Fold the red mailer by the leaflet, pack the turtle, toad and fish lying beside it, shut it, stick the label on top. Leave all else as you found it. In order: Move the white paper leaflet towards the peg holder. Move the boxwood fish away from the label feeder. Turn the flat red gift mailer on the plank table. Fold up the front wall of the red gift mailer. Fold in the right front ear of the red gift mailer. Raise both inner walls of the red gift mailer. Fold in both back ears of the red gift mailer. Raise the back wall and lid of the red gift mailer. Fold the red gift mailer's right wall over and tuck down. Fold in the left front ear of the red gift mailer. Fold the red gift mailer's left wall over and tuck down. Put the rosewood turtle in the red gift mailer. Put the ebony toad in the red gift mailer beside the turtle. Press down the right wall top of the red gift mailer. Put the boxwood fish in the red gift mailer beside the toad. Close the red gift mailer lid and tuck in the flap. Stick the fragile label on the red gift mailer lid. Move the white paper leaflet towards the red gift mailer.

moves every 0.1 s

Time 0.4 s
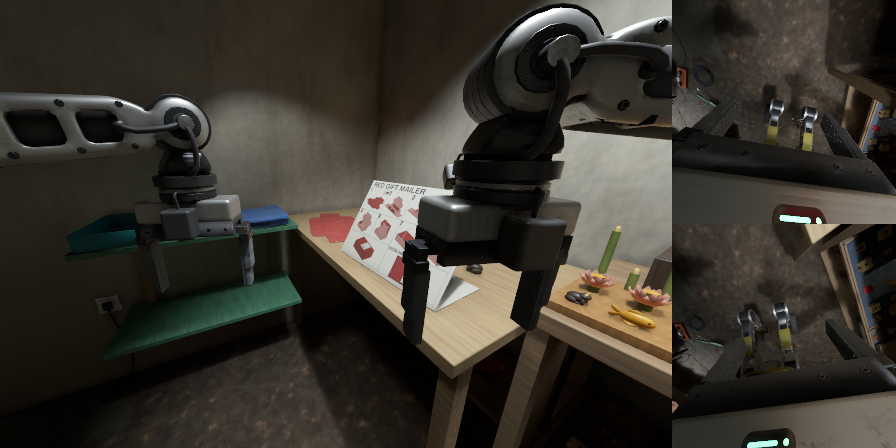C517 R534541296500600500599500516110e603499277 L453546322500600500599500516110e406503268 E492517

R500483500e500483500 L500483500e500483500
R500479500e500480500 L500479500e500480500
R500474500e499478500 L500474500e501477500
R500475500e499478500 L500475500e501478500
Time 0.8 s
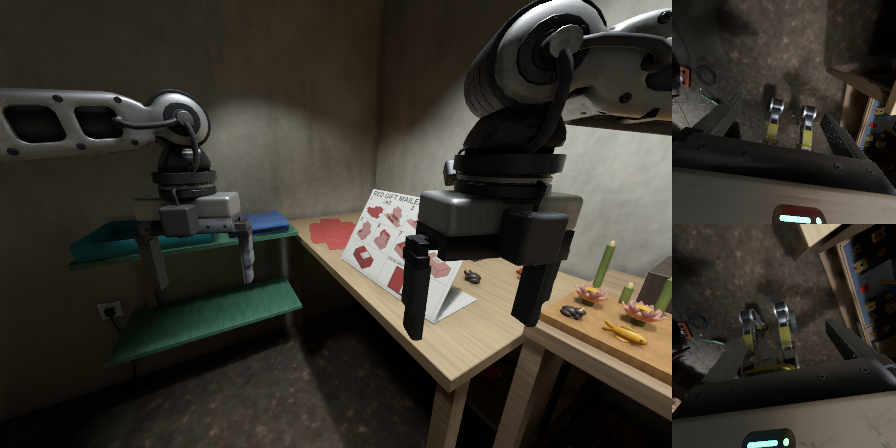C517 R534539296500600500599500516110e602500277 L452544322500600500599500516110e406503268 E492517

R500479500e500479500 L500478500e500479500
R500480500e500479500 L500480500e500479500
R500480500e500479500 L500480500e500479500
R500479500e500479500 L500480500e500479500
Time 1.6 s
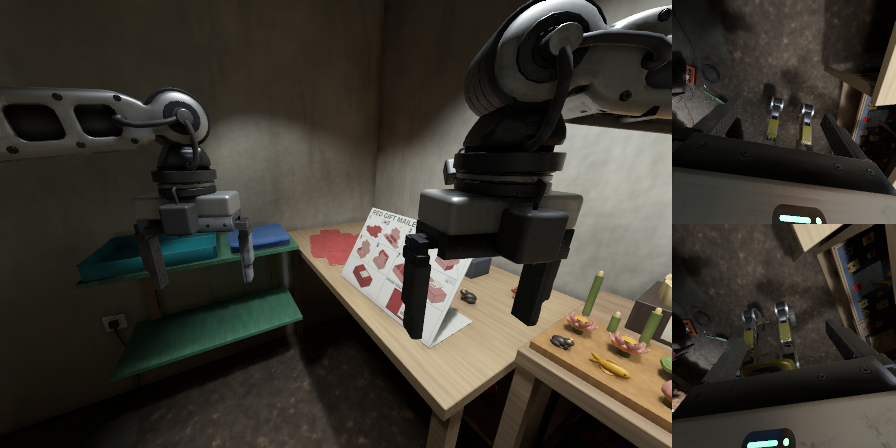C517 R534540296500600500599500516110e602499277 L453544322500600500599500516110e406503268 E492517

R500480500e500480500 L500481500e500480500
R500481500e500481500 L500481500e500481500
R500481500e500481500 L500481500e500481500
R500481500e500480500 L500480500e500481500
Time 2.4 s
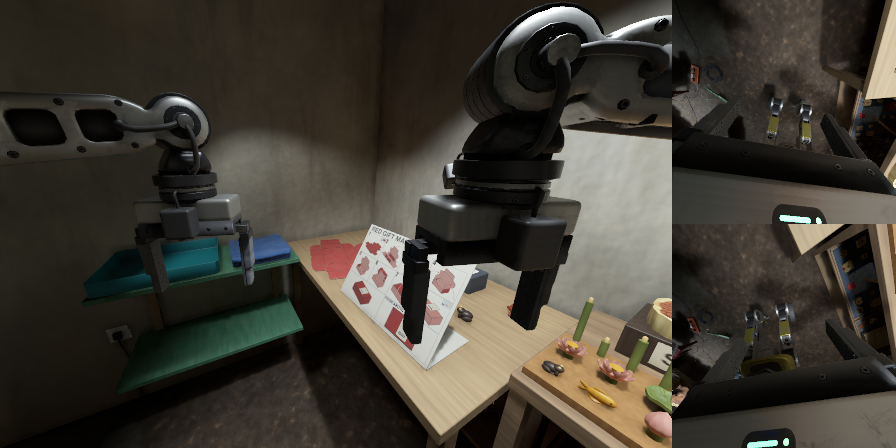C517 R534541296500600500599500516110e603499277 L453546322500600500599500516110e406503268 E492517

R500497500
hold
hold
hold
L500499500
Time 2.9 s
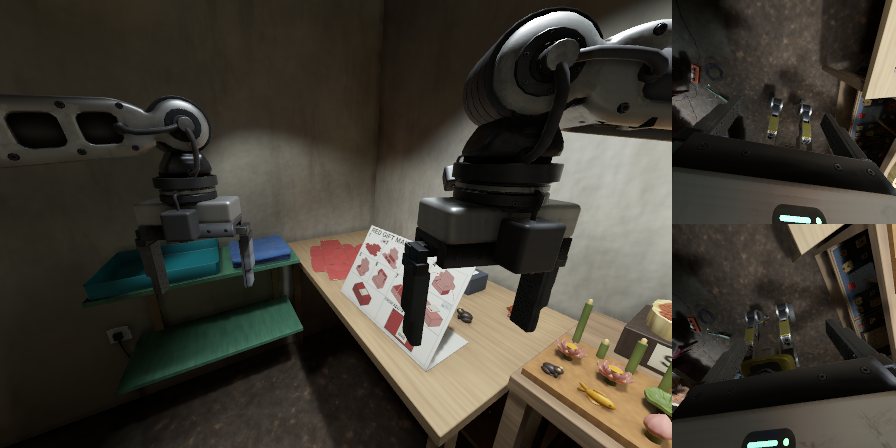C517 R534541296500600500599500516110e603499277 L453546322500600500599500516110e406502268 E492517

B501500501
B506500504
B514500511
B523500518
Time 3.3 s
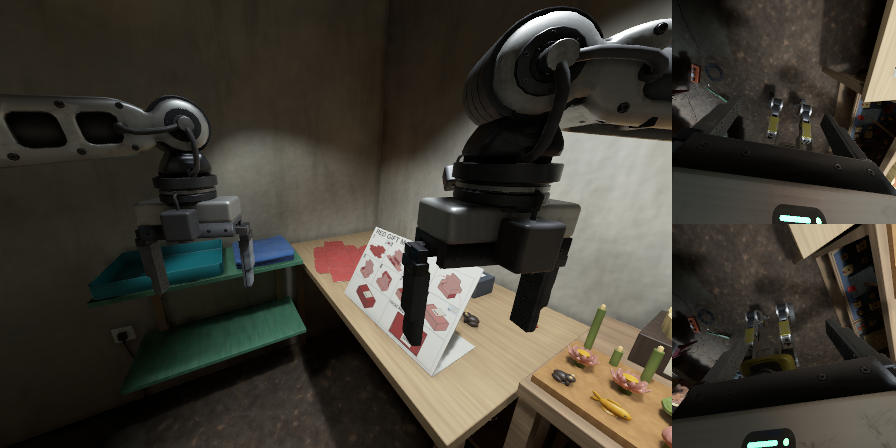C517 R534541296500600500599500516110e603499275 L452546322500600501599500516110e406502268 E492516

B532501525
B540501531
R499500501 B547502536
L499500501 B553502541
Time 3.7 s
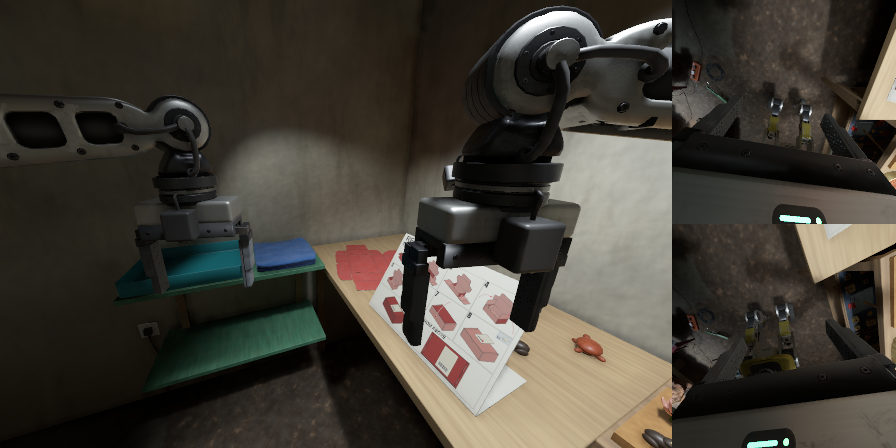C517 R534541296500600500599500516110e604499273 L452546322500600500599500516110e407502267 E492517

R499500501 B558502545
B562503549
B566503551
L499501500 B568503553
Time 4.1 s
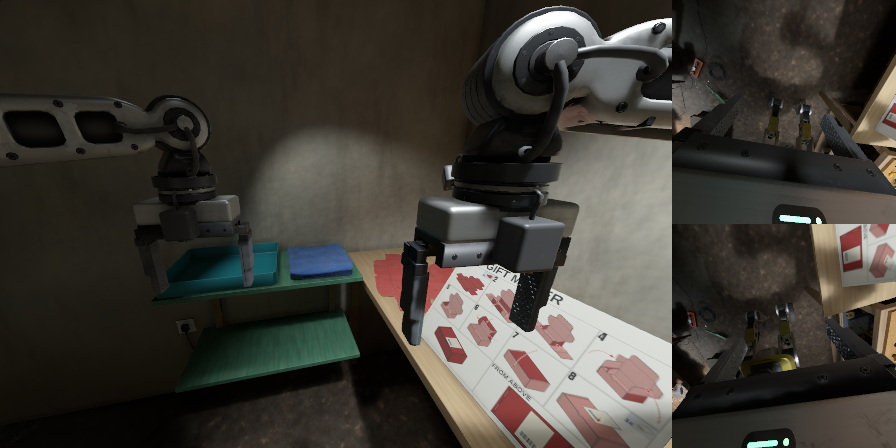C517 R534541296500600500599500516110e604498271 L452546322500600500599500516110e407502266 E492517

B569503554
B569504554
B568504553
B566503551
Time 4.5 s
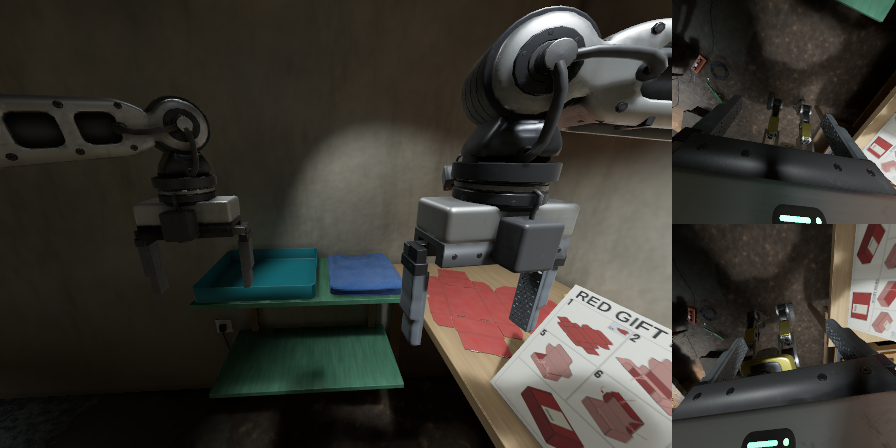C517 R534541296500600500599500516110e604498271 L452546322500600500599500516110e407502266 E492517

B562503548
B557502544
B552502540
L500499499 B545502536
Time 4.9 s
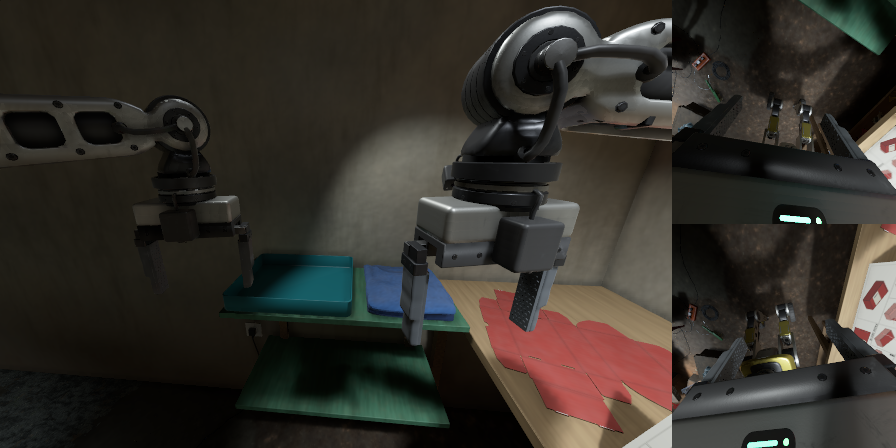C517 R534541296500600500599500516110e604498273 L452546322500600500599500516110e407502266 E492517

B538501530
B530500523
B522500517
B513500511
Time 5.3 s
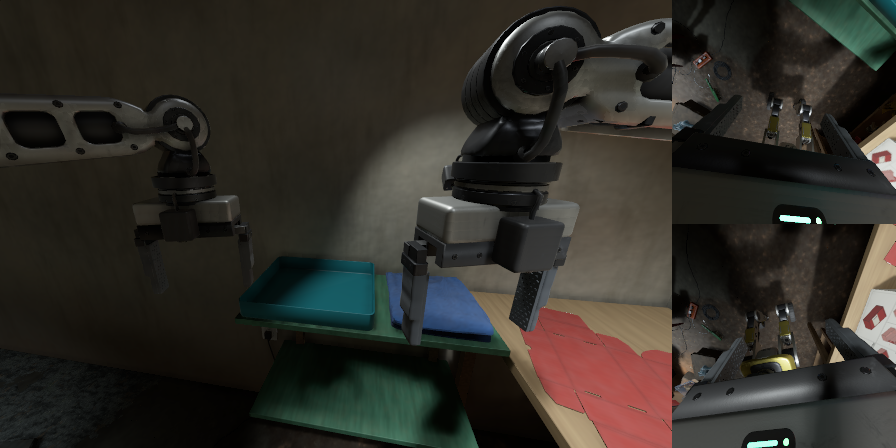C517 R534541296500600500599500516110e603498276 L452546322500600500599500516110e406502267 E492517

L501499499
L501499499 B502500496
B504500490
R501500501 B508500484
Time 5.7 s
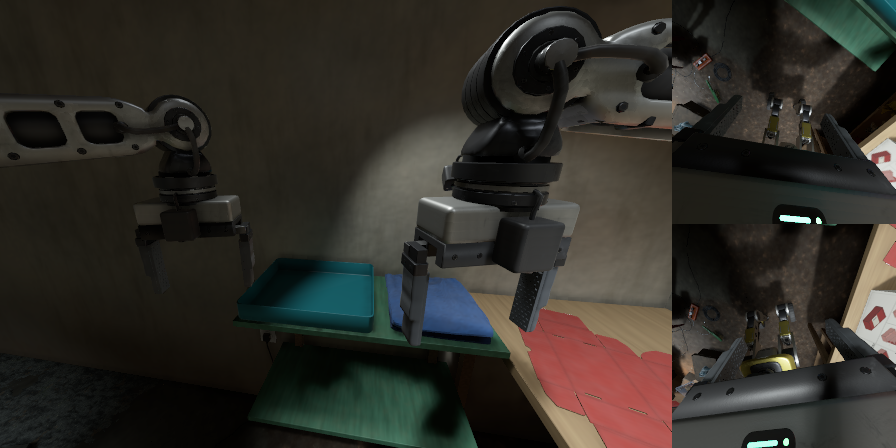C517 R534541296500600500599500516110e602498277 L453546322500600500599500516110e405502267 E492517

B512500478
B515500471
L501500500 B518499465
B520499459
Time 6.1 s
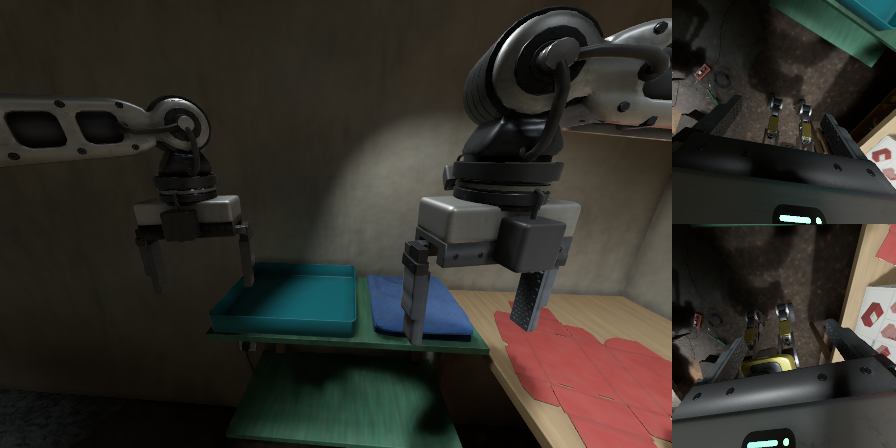C517 R534541296500600500599500516110e602499278 L453546322500600500599500516110e405502265 E492517

R501500500 L501500501 B523499454
B525499449
B528499444
B530499439
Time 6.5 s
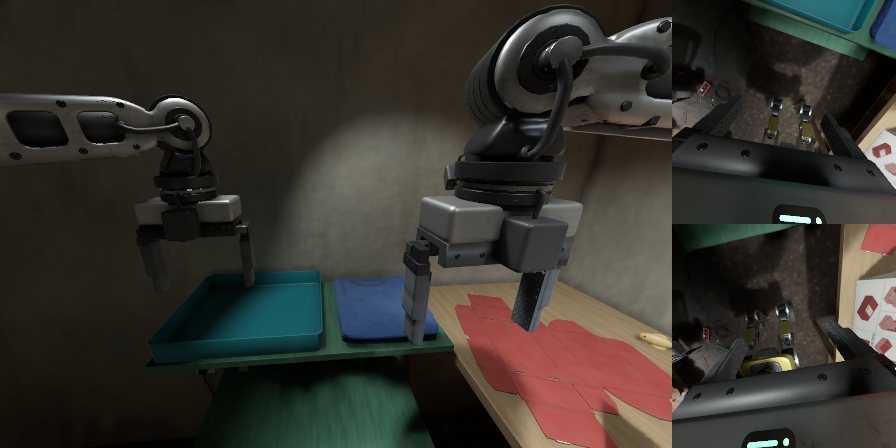C517 R534541296500600500599500516110e602499278 L453546322500600500599500516110e405502264 E492517

B532498435
B534497431
L501500500 B536497428
B537498424
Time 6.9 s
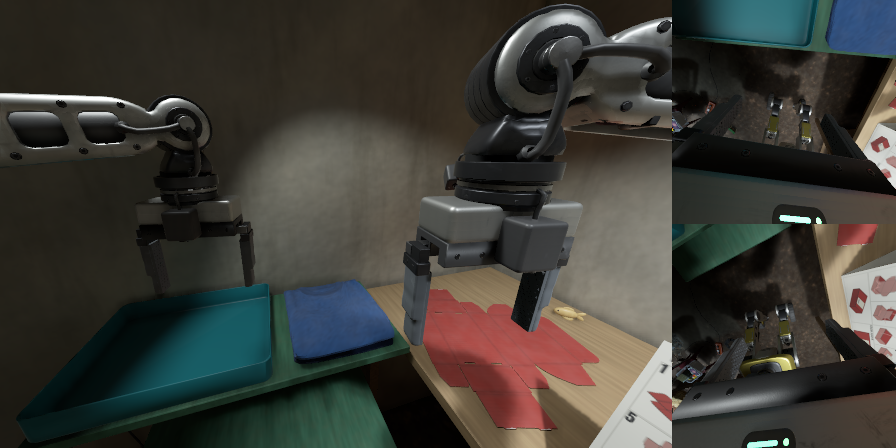C517 R534541296500600500599500516110e601499278 L453546322500600500599500516110e405502263 E492517

B538498422
L501500500 B539497420
B541497418
R501501500 B541497416
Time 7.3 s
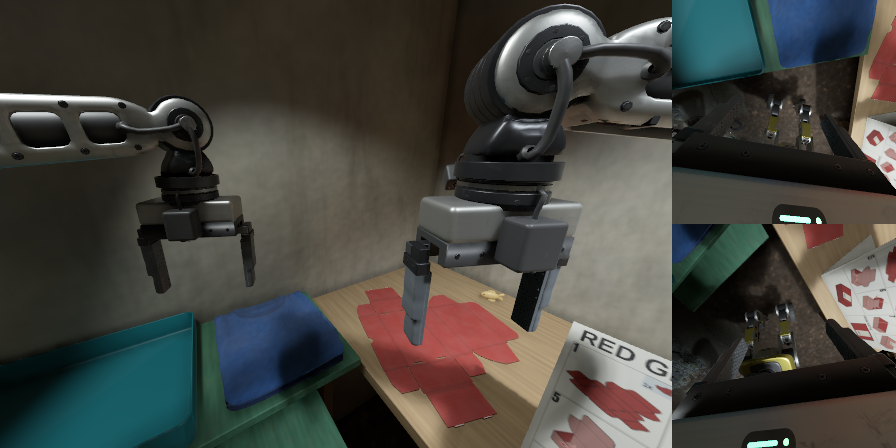C517 R534541295500600500599500516110e601499278 L453546322500600500599500516110e405502263 E492517

B541497416
B541496416
B542496416
B541497416
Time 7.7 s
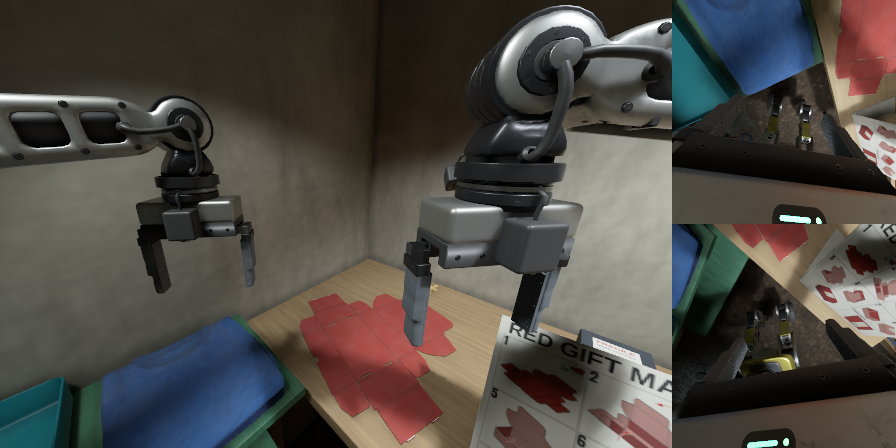C517 R534541295500600500599500516110e601499278 L453546322500600500599500516110e405502263 E492517

B540497418
B539497420
B539497422
B537498424
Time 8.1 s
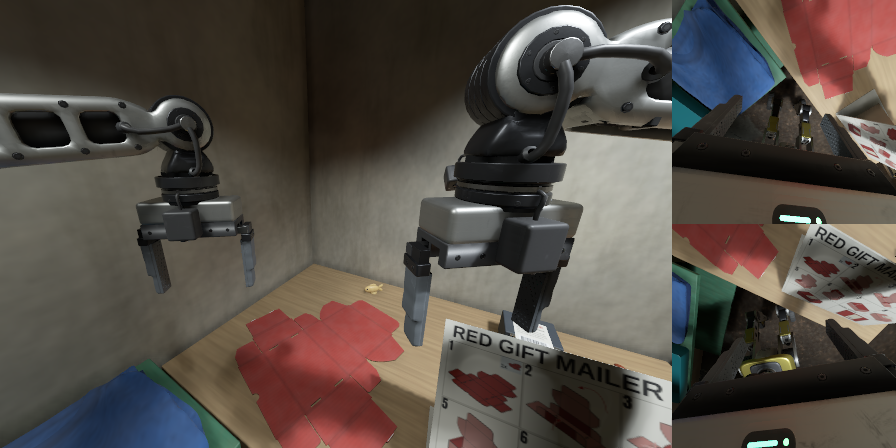C517 R534541295500600500599500516110e602499278 L453546322500600500599500516110e405502263 E492517

B536498427
B534498431
B532498435
B530498439
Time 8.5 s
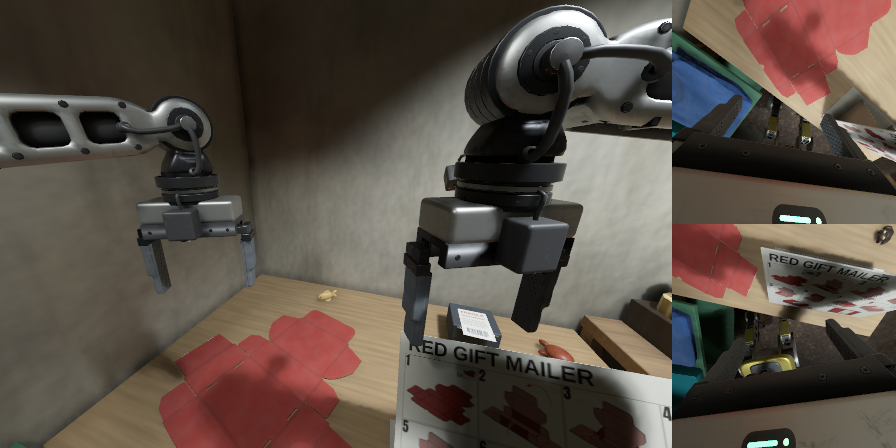C517 R534541295500600500599500516110e602499277 L453546322500600500599500516110e405502264 E492517

B527498444
L499500500 B525499449
B522499454
L499500499 B520499460
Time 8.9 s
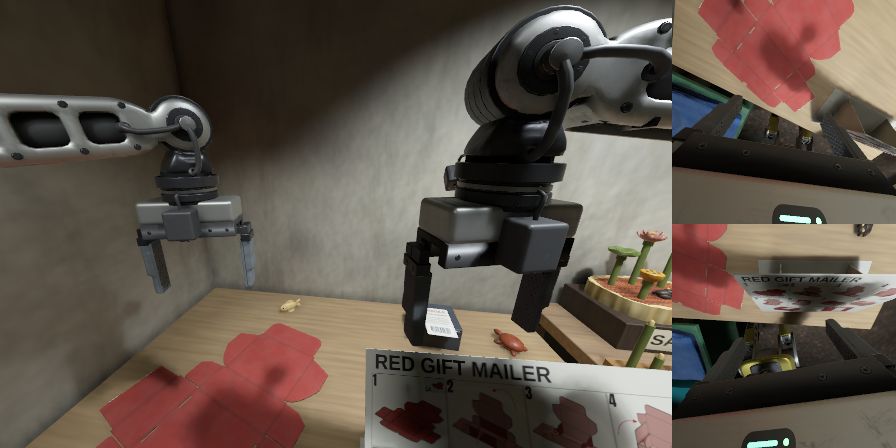C517 R534541295500600500599500516110e602499277 L453546322500600500599500516110e405502266 E492517

B517500466
R500500500 B514500472
B511500478
B508500484
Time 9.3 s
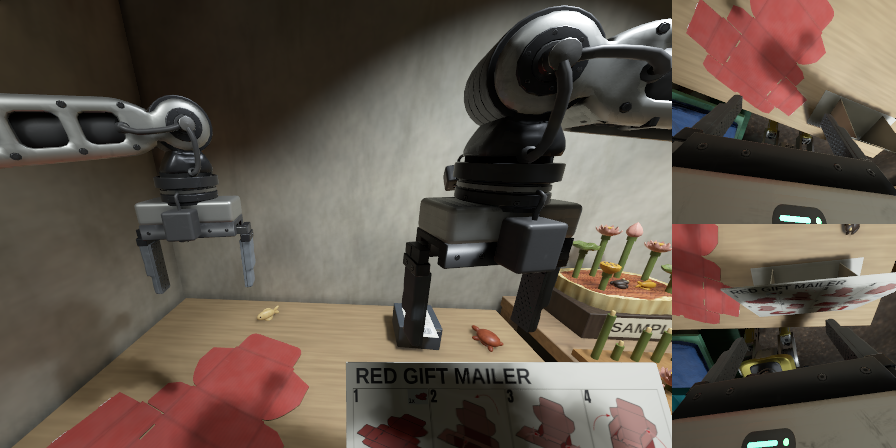C517 R534541296500600500599500516110e603499277 L453546322500600500599500516110e406502267 E492517

R499500500 L499500500 B505500490
B502500495
B500500491
B499500479
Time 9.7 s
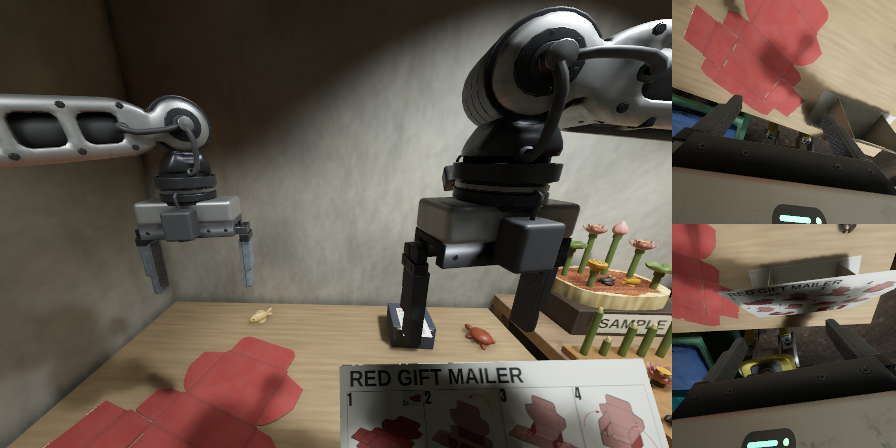C517 R534541296500600500599500516110e602499278 L452546322500600500599500516110e406502267 E492517

B500500464
R502500500 L502500500 B500500451
B500500440
B500500433
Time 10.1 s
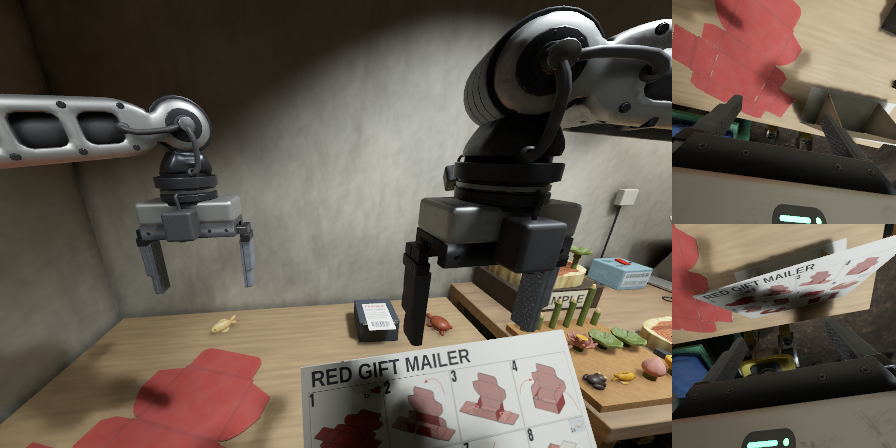C517 R534541296500600500599500516110e601499280 L453546322500600500599500516110e405502266 E492517

L501499500 B500500428
B500500427
B500500430
B500500435
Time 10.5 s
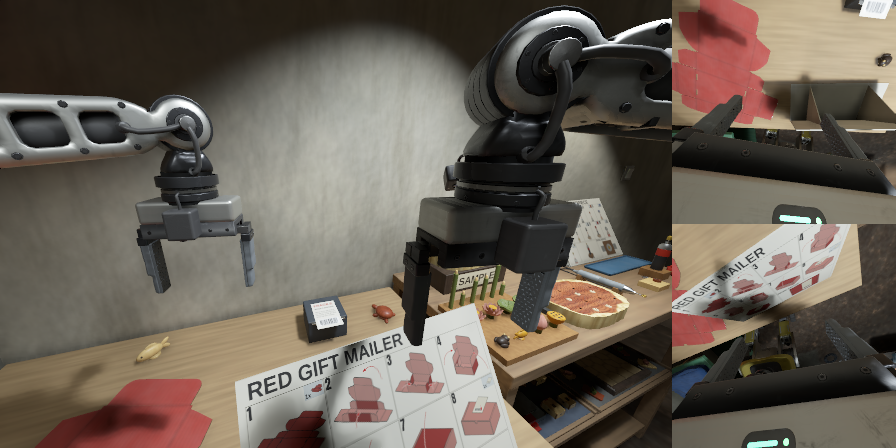C517 R534541296500600500599500516110e601499279 L453546322500600500599500516110e405502266 E492517

B500500443
B500500454
B500500466
B500500480
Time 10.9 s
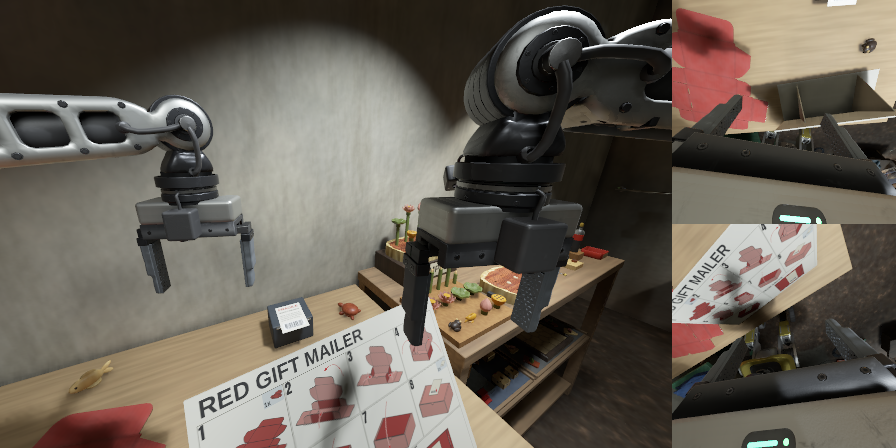C517 R534541296500600500599500516110e602499278 L453546322500600500599500516110e406502267 E492517

L499500499
R499500500 L498500499
hold
hold
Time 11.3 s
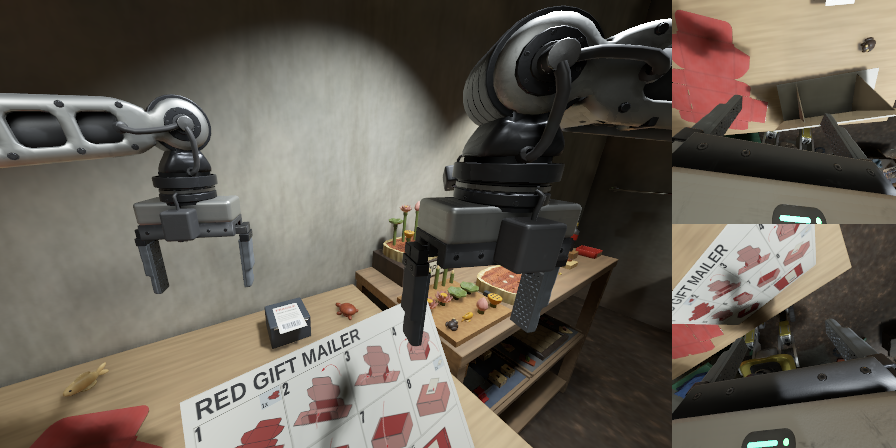C517 R534541296500600500599500516110e603499277 L452546322500600500599500516110e406502268 E492517

hold
E505506
E526527
E557558
E587589
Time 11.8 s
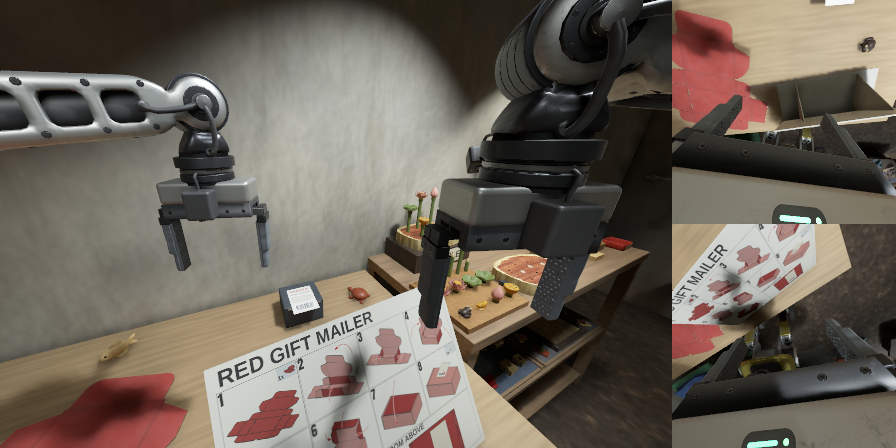C523 R540539292500600500600500506110e607496268 L462543326500600500600500507110e410500277 E497522

E604608
E603606
E582584
E549550
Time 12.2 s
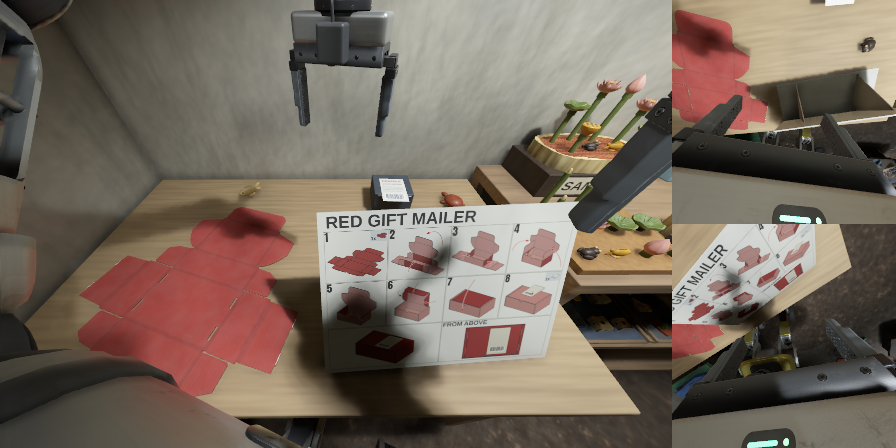C548 R564529274500600500593500464110e615486224 L507534338500600500594500465110e439490314 E522547

hold
hold
hold
hold
hold
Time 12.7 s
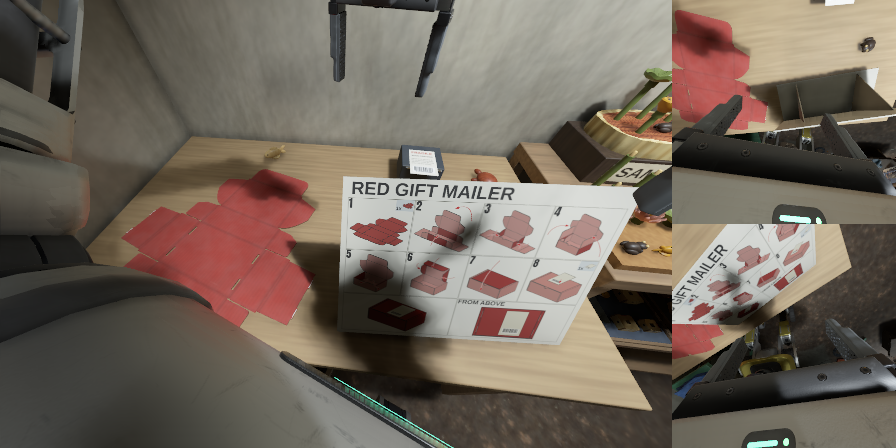C552 R568527270500600500590500457110e614485216 L515532338500600500590500457110e446488320 E526552

hold
R498503505498505499460 L497502499500498499500
R496507510496509498460 L495505499499496498500
R495510515495513497460 L493507499499496498500
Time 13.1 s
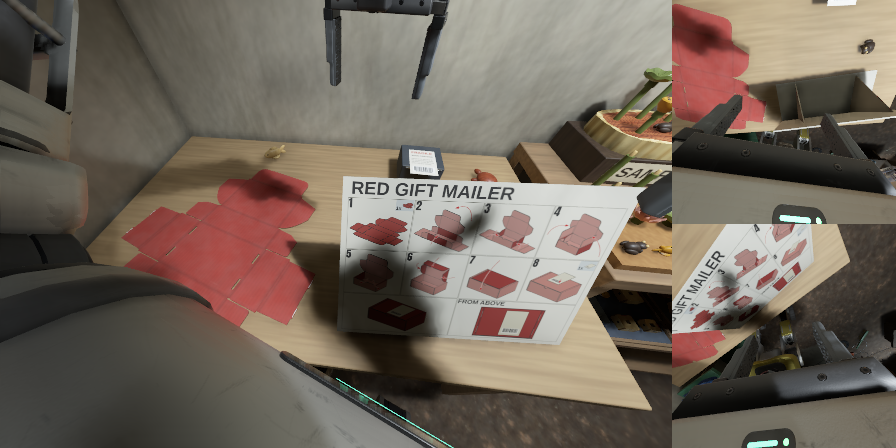C552 R567529273502600496586496449068e613483219 L514533338502600500592498461110e444489320 E526552

R495511517494515496463 L492507498499495498500
R495511518493516496500 L492508498499494497500
R494510519493516496500e483490527 L491509498499494497500
R494510520493516496500e482492526 L490510498499493497500
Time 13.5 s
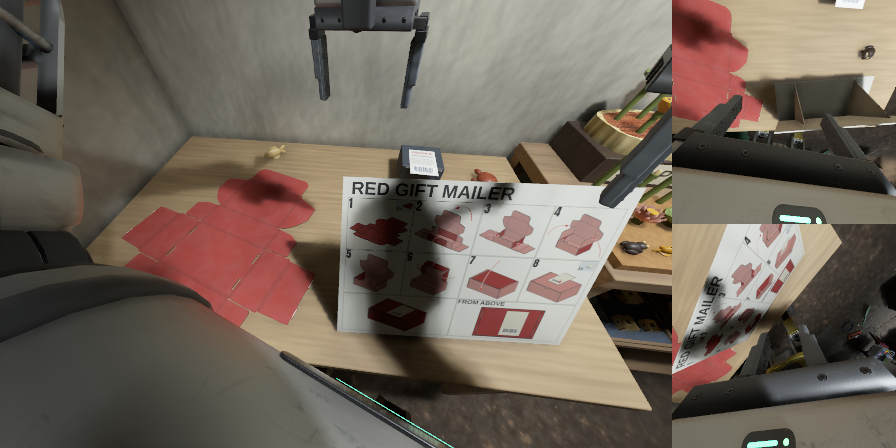C552 R564534281506599484571485431040e606480231 L510537337506600499595494469110e438491320 E526552

R495510520494517496500e482495527 L490509498499493496500
R495511520494517496500 L489509498499493496500
R495510521494516496500 L490510497499493497500
R495510522493516496500 L490511497499493497500
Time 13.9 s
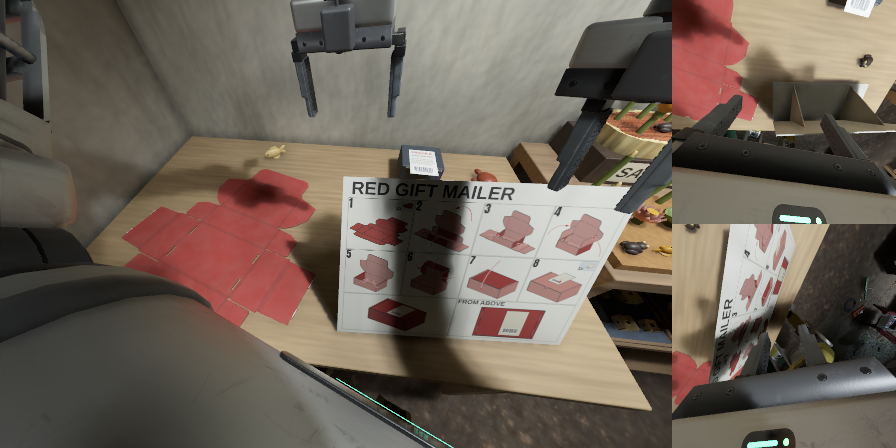C552 R562538290507596473550473418040e598479243 L506541335512599499597488480110e430494320 E526552

R495510523493516496500 L490510498499493497500
R494510524494516496500 L489509498499493496500
R495510524494516496500 L490509498499493496500
R495509524493516496500 L491509498499493497500
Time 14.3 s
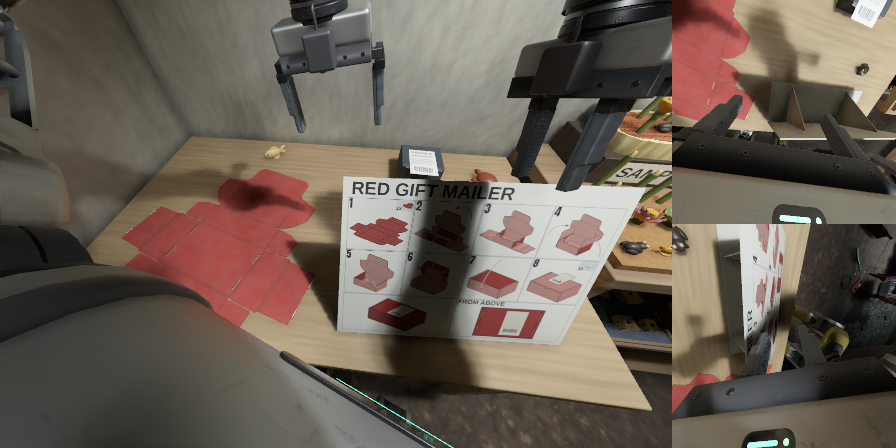C552 R559543301504592462526462411040e590482256 L501545335517598499598483490110e423498318 E526552

R495510525493516496500 L491509498498494497500
R494510526494516496500 L492508498498495497500
R495510525494515496500 L493507498499496498500
R496508521495513497500 L494506498500496499500
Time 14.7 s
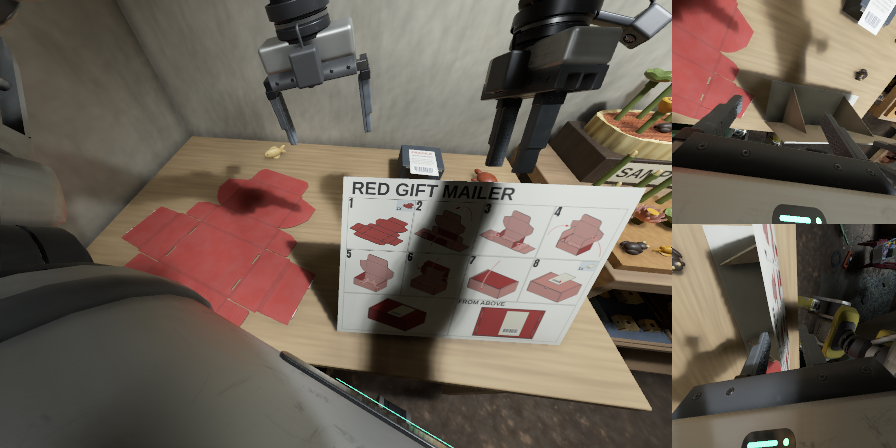C552 R557547312500588452503452412040e580491268 L498549334521598499598479498110e417501317 E526552

R497507516497510498500 L496504499500497499500
R498504509498505499500 L498502500500498499500
L499501500
hold
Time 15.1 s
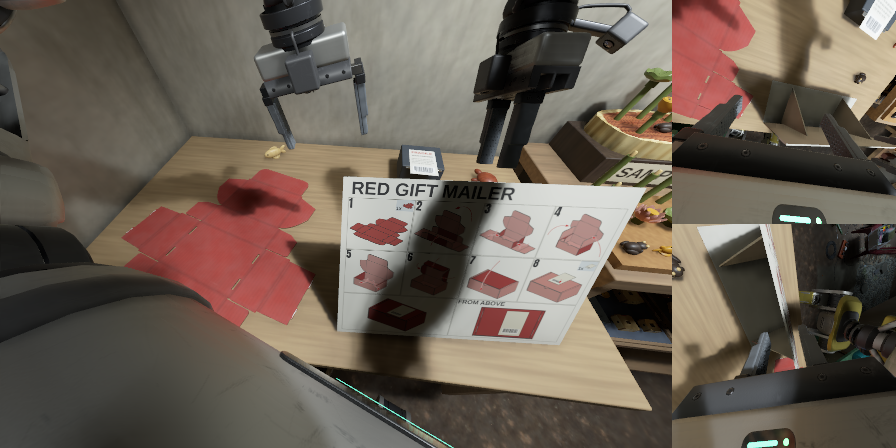C552 R556548315497586450497449414040e576496273 L497550333522598499598478501110e415502316 E526552

hold
hold
R500508495e503495496
R499516490
R499520489
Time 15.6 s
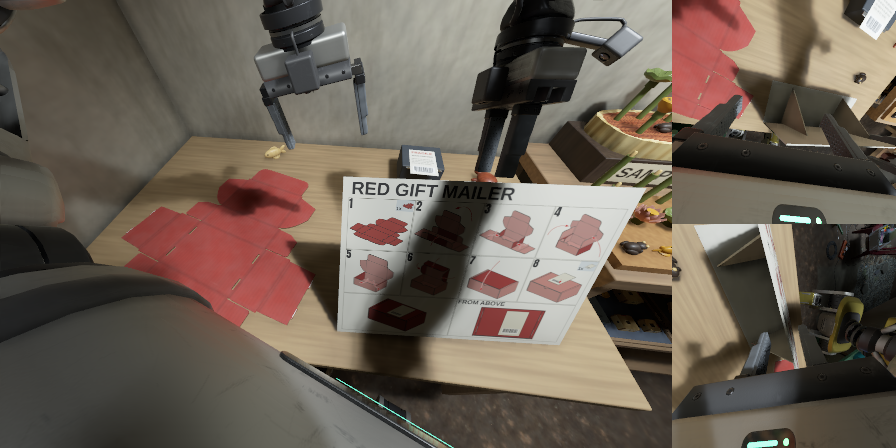C552 R556552313498586450497450414040e577494272 L497550333522598499598478501110e415502316 E526552

R500520489
R500520489
R500518490
R499511494
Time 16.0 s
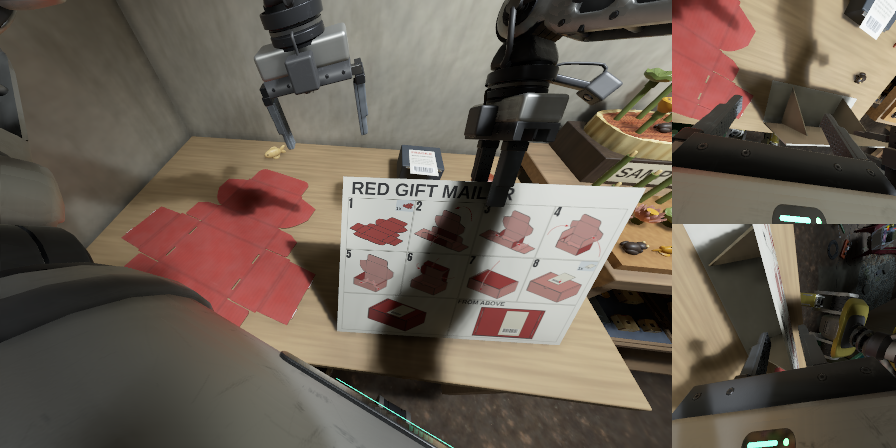C552 R556560308498586450497450414040e582495270 L497550333522598499598478501110e415502316 E526552

hold
hold
hold
R500500500500500500460
hold
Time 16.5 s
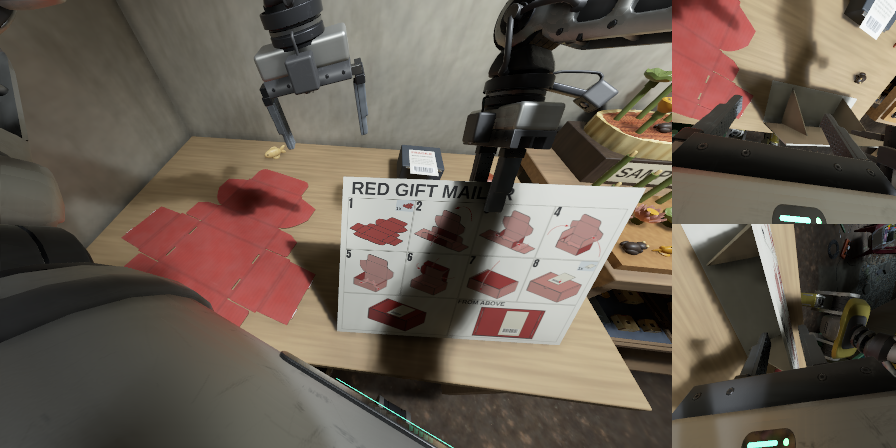C552 R556561308498586450497450414028e582495270 L497550333522598499598478501110e415502316 E526552

hold
hold
hold
hold
R500486500
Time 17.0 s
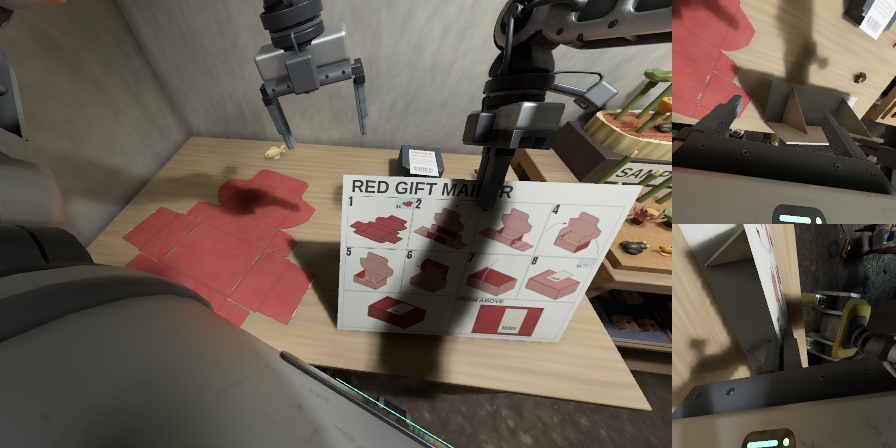C552 R556561308498587450496450414003e582495270 L497550333522598499598478501110e415502316 E526552

R501472499500501500500
R506469496500505500500
R513474492500509500500e509486486
R519485488500514500500e516487482
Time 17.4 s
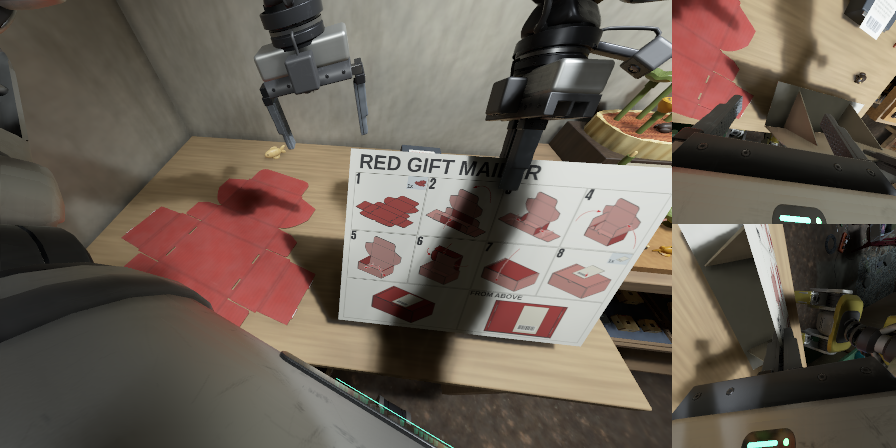C552 R559550306494587451490450414003e584490265 L497550333522598499598478501110e415502316 E526552

R523494486499517500500
R525499485499518500500
R525500485499518500500 L500500500
R525499485499518500500e528503476
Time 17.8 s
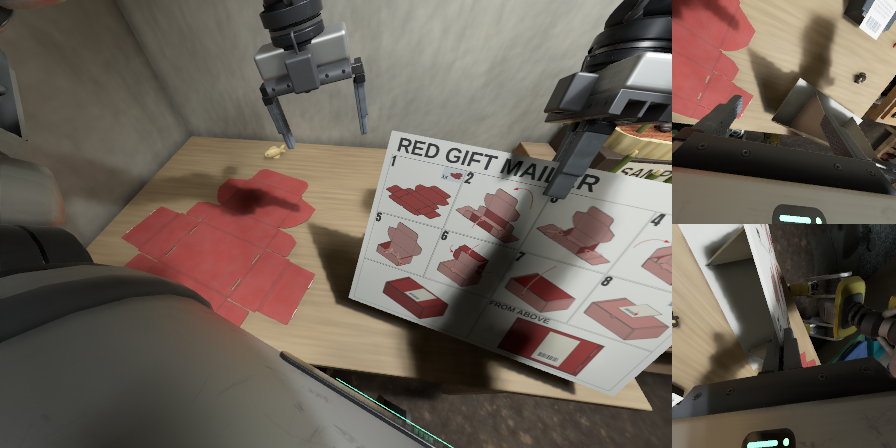C552 R569549300481587454467450420003e595487256 L497550333522598499598478501110e415502316 E526552

R525499485499517500500e529507475
R525499486500517500500e529510474
R525499486500518500500
R525499486499518501500
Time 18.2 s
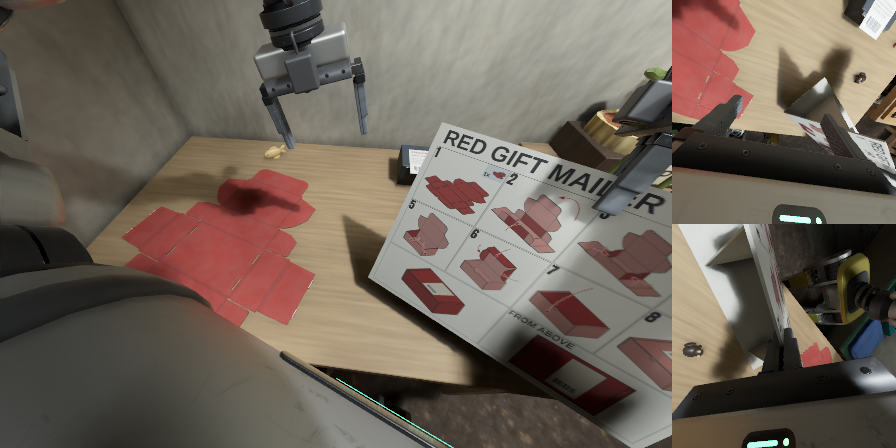C552 R580549294469587461447451431003e607490244 L497550333522598499598478501110e415502316 E526552

R526499486499518501500e522512472
R526499486499518500500
R526500485499518500500
R525499486500518500500e516512470
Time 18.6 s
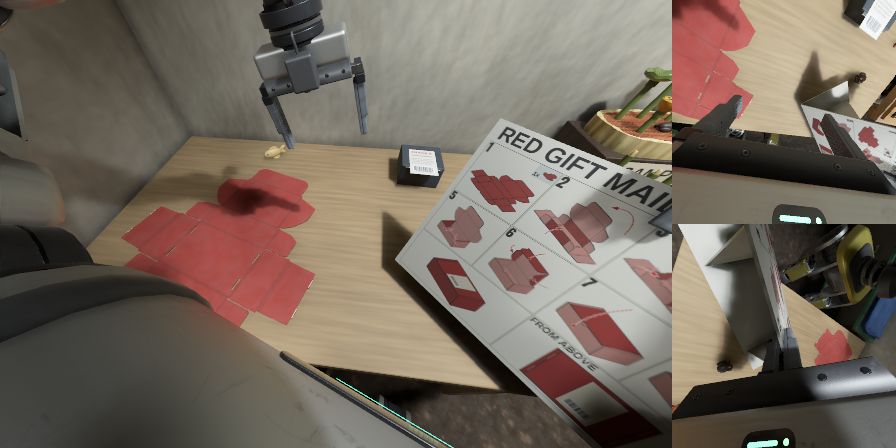C552 R590549288461587469432450447003e616494232 L497550333522598499598478501110e415502316 E526552

R525499487500518501500e515515471
R526499486499517501500
R526499486499517501500
R526499487500518500500e510516472
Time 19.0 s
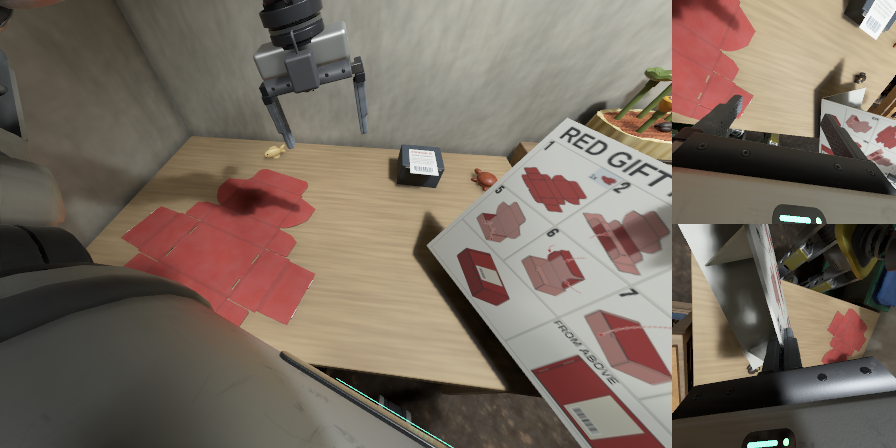C552 R603549282453586482419450470003e621499220 L497550333522598499598478501110e415502316 E526552

R527499487500518500500e508515473
R527500487500518500500
R526500487500518500500
R525502487500517501500e504516478
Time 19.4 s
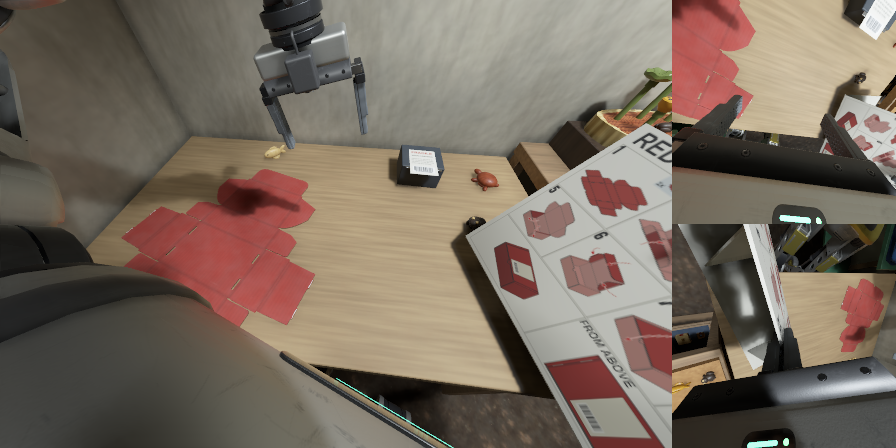C552 R615549276451587496413450494003e624505208 L497550333522598499598478501110e415502316 E526552

R524505488500515501500e503517480
R516512493500510501500
R507518497500505500500
R502518499
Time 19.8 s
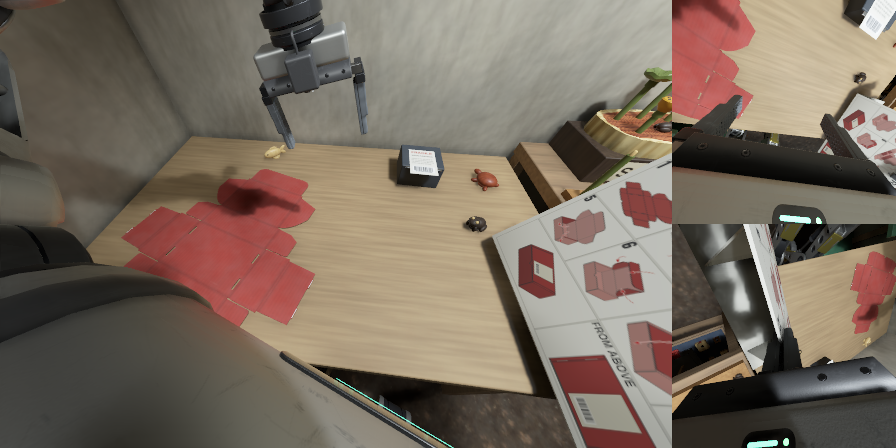C552 R622554273451587505414450508003e626511202 L497550333522598499598478501110e415502316 E526552

R500514500
R500513500
R500512500500501501500
hold
